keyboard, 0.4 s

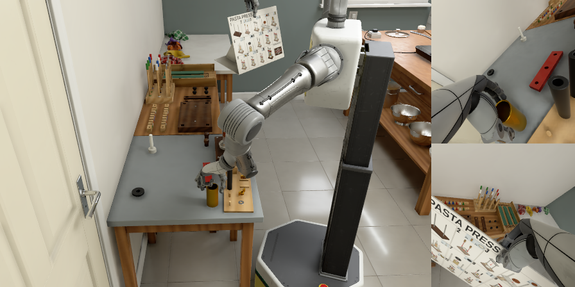R 208 446 2139, 17 97 -16, -71 23 66, 0, tips 17 44 133, 25 56 136, 7 56 135, -11 46 60. L -17 925 1207, 0 100 0, 95 0 -31, 62, tips 12 -12 134, 26 -90 135, 7 -90 136, -11 -43 71. Base. Camera 1007, 0 51 86, 100 0 0

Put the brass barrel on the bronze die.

L> x9 thumb 1 -6 0 index 0 5 0 middle 0 5 0
